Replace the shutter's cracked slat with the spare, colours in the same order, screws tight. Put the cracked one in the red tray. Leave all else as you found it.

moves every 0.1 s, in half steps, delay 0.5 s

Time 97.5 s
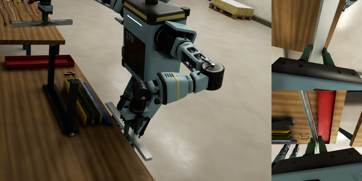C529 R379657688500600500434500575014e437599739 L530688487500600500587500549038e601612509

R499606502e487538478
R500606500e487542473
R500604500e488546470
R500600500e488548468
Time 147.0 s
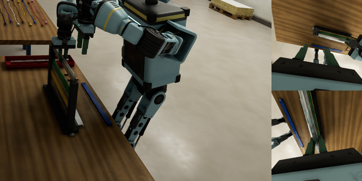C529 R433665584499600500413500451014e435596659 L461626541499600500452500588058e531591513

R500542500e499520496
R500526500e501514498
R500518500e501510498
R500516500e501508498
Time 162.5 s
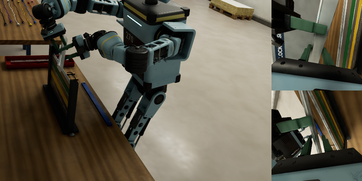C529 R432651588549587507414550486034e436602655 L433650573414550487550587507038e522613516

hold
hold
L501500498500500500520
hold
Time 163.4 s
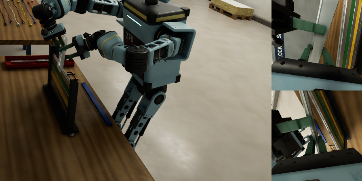C529 R432651588549587507414550486013e436602655 L433650573415550487550586508046e522613516

L548460501511494497500
L546462492522486489500
L535472479534478482500e527476485
R498500499498496506500 L526478468546468477500e529480485
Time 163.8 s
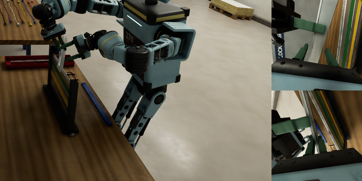C529 R432651588549587507414550486013e436602655 L434649573415550487550586507058e522612516

R498500499498488516500 L521482462553460475500e526486489
R498500499495482526500 L521482460553454473500
R496504499492478535500e495462519 L522484458552450471500
R494512498489474540500 L522482458548446468500
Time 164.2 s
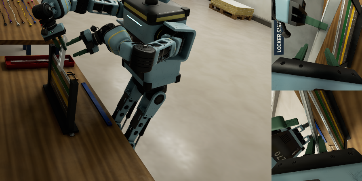C529 R432651588549587507414550486013e436602655 L444641572418556487553582522058e527609513

R494522498484472541500 L522482458544444469500
R494528498484476535500 L524482459538440469500
R496528499488480530500 L524482457534438466500e497478503
R498520499493486519500 L522480458530436467500
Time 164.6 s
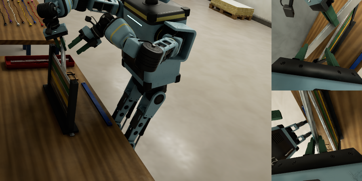C529 R432651588535593509410536475013e436599656 L449637564435576489551553567058e533605510

R499508498496494507500 L524478459526434466500
R498500499 L523480461522436467500
L521482462515440469500e491468510
L517484467509450474500e495460511
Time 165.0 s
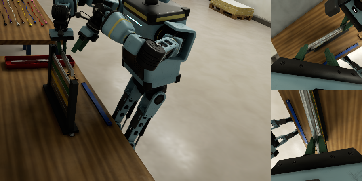C529 R431657588506600503411506455013e434593662 L454633554460591493522517596058e534603510

L515486477505464481500e497468510
L508492488501478488500e498480506
Le499492502
L501500498
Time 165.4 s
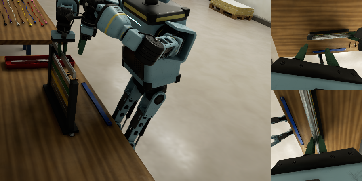C529 R430659588500600500413500451013e433592664 L459628545487599498474499597058e532598512

L500498500500500500500
hold
hold
L500500500
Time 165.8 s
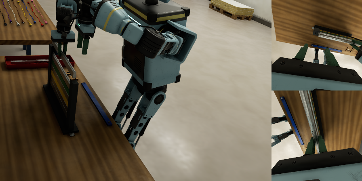C529 R431659588500600500413500451013e433592664 L462626541500600500452500588058e531591513

hold
hold
R501512498
R499524498500502500500
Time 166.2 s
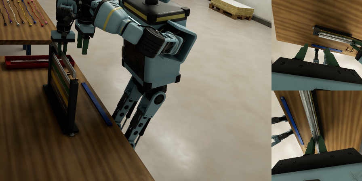C529 R430658588500600500413500451013e433592664 L462626541500600500451501587058e531591514

R499530498
R499526498
R500516500
hold
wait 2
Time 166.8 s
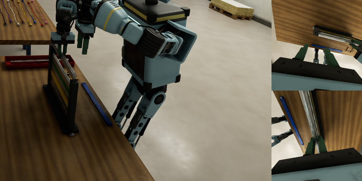C529 R430661588500600500412500452013e433594664 L462626541500600500452501588058e531591513

R500512500 L500500500
R500522500
R500524500
R501520498
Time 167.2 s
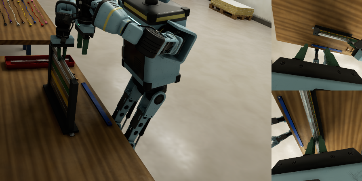C529 R430665588500600500412500452013e433596663 L462626541500600500452501588058e531591513

R500516500
R499516502
R499512502
hold
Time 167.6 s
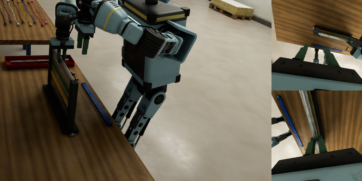C529 R430668588500600500412500452013e433597663 L462626541500600500452500588058e531591513

R499512502502500501500
hold
hold
R499506502502500501513
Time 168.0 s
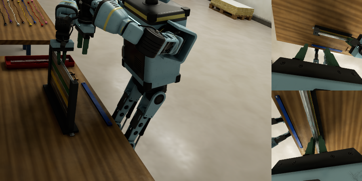C529 R430670587500600499412500452013e432599663 L462625541500600500452500588058e531591514

R499500502
hold
R500496500
R499476502
R502454501502500501533
R508440502
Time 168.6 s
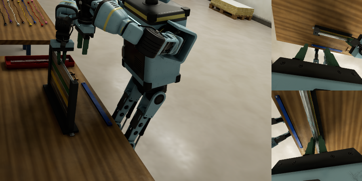C529 R430670587500600499412500452013e432599663 L462626541500600500452501588058e531591513

R519440507500500500500
R542456520e500460521
R566480531
R585494538
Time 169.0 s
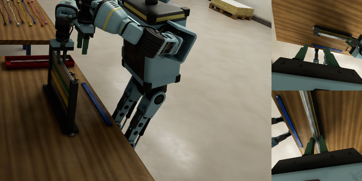C529 R430668588500600500412500452024e432598663 L462626541500600500452501588058e531591513

R594500541500500500500
R596504541
R596512541
R589534539502500501500
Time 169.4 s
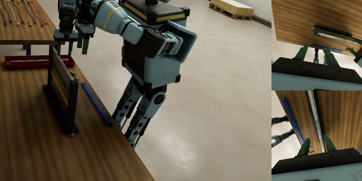C529 R433657589500600500412500452046e433590666 L462626541500600500452500588058e531591513

R580556535e505506483
R565576528e503520474
R552590521
R539600515
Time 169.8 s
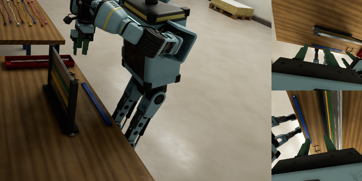C529 R453656598500600499412499452046e433585671 L462626541500600500452500588058e531591513

R528602510
R520606510498500501500
R516608509
R513608506e510568472
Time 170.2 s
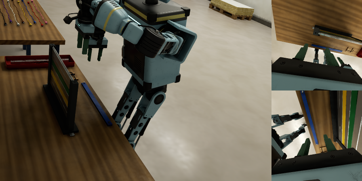C529 R473667607499600500412499452046e433586667 L462625541500600500452500588058e531591514

R508608502
R504606501500500500500
R503602503
R499582502
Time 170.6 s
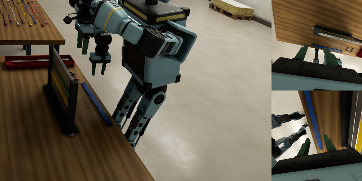C529 R480690610500600500413500452046e434600660 L462626541500600500452501588058e531591513

R500558500
R500530500
hold
hold
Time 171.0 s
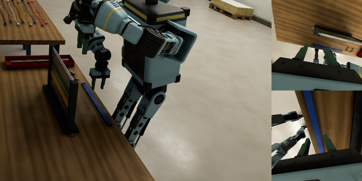C529 R482714611500600500413500451046e436616655 L462626541500600500452501588058e531591514

hold
hold
R501518498
R500538500
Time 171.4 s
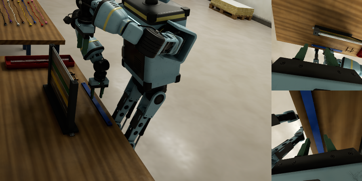C529 R482727611500600500413500451046e438626654 L462626541500600500452501588058e531591514

R499542502e506546510
R498532499e504540514
R499520502
hold
hold
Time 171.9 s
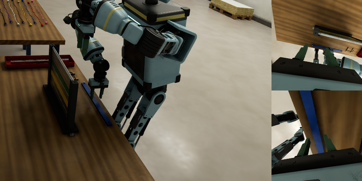C529 R482729611500600500413500451046e439627654 L462626541500600500452501588058e531591514

hold
R500498500500500500460
R500500500500500500460
R500500500500500500460
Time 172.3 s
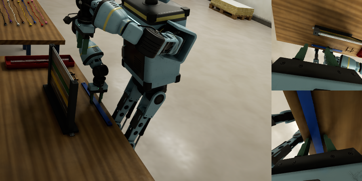C529 R482736611500600500413500451046e440635656 L462625541500600499452501588058e531591514

hold
hold
hold
hold
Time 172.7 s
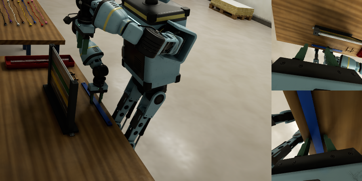C529 R482736611500600500413500451041e440635656 L462626541500600500452500588058e531591514

hold
R501482498
R499462498
R491440493
R485424494
R480410490
R477404487e482428512
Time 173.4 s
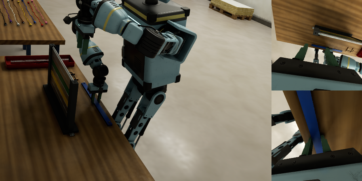C529 R482736611500600500413500451028e440635656 L462626541500600500452500588058e531591514

R475400487e484426512
R475400487e487430517
R475400487e490436520
R473398486e492434523
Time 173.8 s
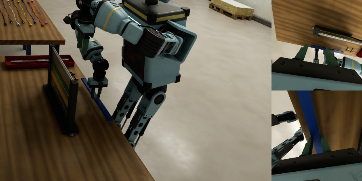C529 R481724610500600500413500451028e437627657 L462626541500600500452500588058e531591514

R476402489501500498500e494440521
R475402487e498444522
R466402482e500448523
R458406478e502454521
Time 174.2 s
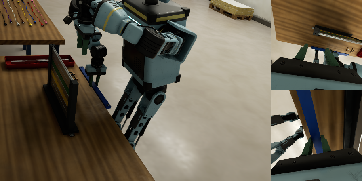C529 R475703607500600500413500451028e433611660 L462626541500600500452500588058e531591513

R447420473e502466515
R434428467e504474509
R423448462e502490501
R416464458e503498490
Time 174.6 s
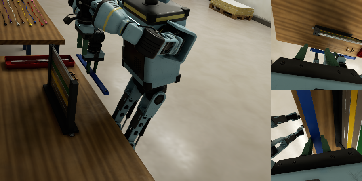C529 R470684605500600500413500451028e432598665 L462626541500600500452500588058e531591513

R414482457e503510480
R416494458498502499500e507516475
R431502464e507516475
R453506476500500500500e506514477
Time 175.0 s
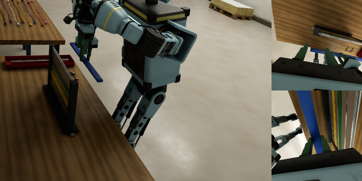C529 R459664599499600500413500451028e432590668 L462626541500600500452500588058e531591514

R476506489
hold
hold
hold
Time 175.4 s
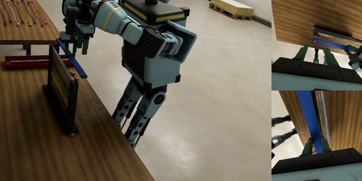C529 R439658589500600500412500452028e433592665 L462626541500600500452501588058e531591513

hold
hold
hold
hold
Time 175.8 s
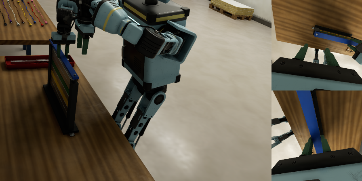C529 R432659585500600500413500452028e434594661 L461626541500600500452501588058e531591513

R500506500
R500516500
R500520500
R500516500
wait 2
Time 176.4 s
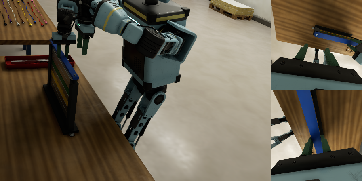C529 R432659585500600500412500452028e434594662 L462626541500600500452500588058e531591513

hold
R502502501500500500514 L498506499500490500492
R502498501 L499512498500476500500
L497522497500456500500
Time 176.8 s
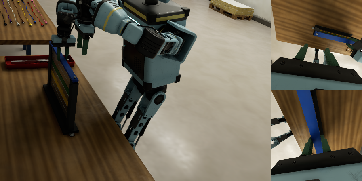C529 R432663585500600500413500452028e434596661 L462626541500600500452501588058e531591513

L495530496500440500500
L493540494500424500500
R498496499 L493546494499410502500e505510495
R500480500500498500500 L493550494500402500500e503510497
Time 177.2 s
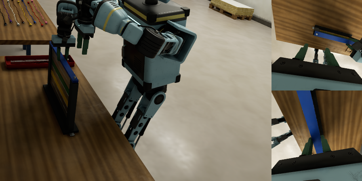C529 R432663585499600500413499452028e434596661 L462626541500600500451500587058e531591513

R500460500500492500500 L491550493502402501500e501514498
R499450504501472498500 L491552493502402501500e499516498
R495450509498450499508 L491546493499404502500
R484466529498434499500 L493544496500416500500
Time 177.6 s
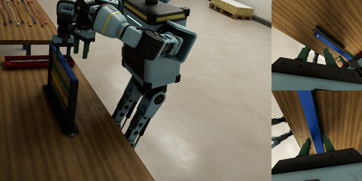C529 R432663585499600500413499452042e434596661 L461631540500600499422501563050e531594513

R471480550500426500500 L494532498500432500500
R461496574500414500500 L496524499500450500500
R453502587500404500500 L496516499500468500500
R450504590500402500500e480508586 L498506499500484500500
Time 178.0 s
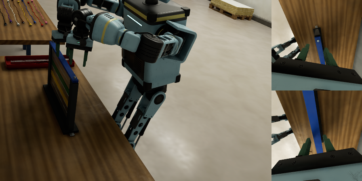C529 R432655585500600500418500443042e434592662 L459644538500600500401500485050e531597512

R452504588500402500500e485508583
R453504587501404498500e490512580
R453506587501404498500e493514577
R458502577500412500500
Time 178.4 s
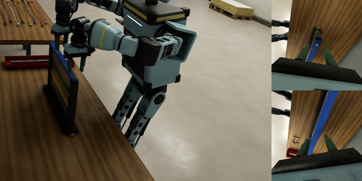C529 R427651593500600500453499412050e430592673 L458651538500600500420500440050e530600512

R464504569500424500500 L500500500
R474502549500444500500
R481500532500462500500
R491500516500480500500
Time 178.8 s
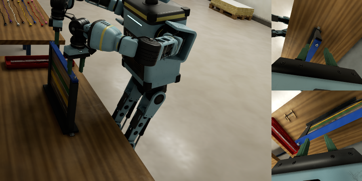C529 R415652616500600499534499406050e426594692 L458653538500600500427500431050e530601512

R496500505
R499500502502498501500
R500500500
hold
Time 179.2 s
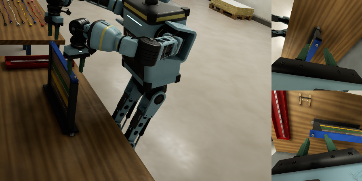C529 R407652630500600499579499439050e426597705 L457653538500600500427500432050e530601512

hold
hold
R500504500500514500468 L500506500500492500468
R501510498500526500500 L502514499499484502500
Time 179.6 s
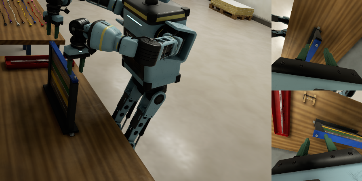C529 R406652633500600500585500447050e426597707 L457653538500600500427500432050e530601512

R502518499500536500500 L502520499500482500500
R502522499499542502500 L502522499502482501500
R501524498499534502500 L500522500502486501500
R500524500500522500500 L500520500
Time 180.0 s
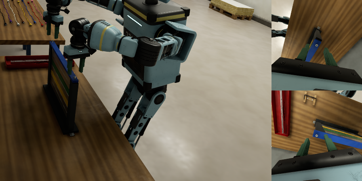C529 R406652633500600500584500446049e426597707 L457653538500600500428500431050e530601512

R500514500 L500512500
R500504500500502500482 L502504501498500499482
Le500492500
Re500492500 L500500500500500500500
